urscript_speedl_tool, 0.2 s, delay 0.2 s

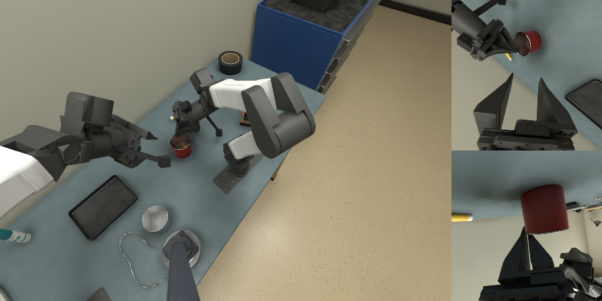R -164 571 404, -85 48 -24, 26 -1 -96, 4. L -206 469 289, 10 80 60, -43 58 -70, 50. Camera 1479, 0 86 51, 100 0 0

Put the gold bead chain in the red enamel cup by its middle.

speedl(in_tool([0.000, 0.000, 0.000, 0.00, 0.00, 0.00]), a=5) # right
rq_move(191) # right
speedl(in_tool([0.001, 0.002, 0.000, -0.01, 0.00, 0.00]), a=5) # left
rq_move(85) # left
